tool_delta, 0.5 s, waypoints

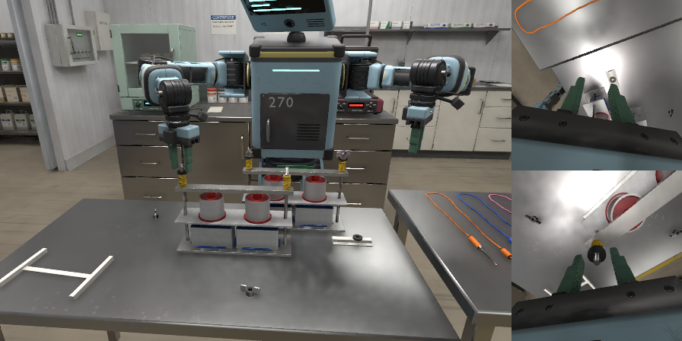R -215 327 911, 0 100 0, 86 0 -51, 42. L 461 278 932, 0 100 0, -60 0 -80, 38. Base. Camera 587, 0 35 94, 100 0 0

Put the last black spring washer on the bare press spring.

R497493454500500501500 L489511525500501500510 B500500500
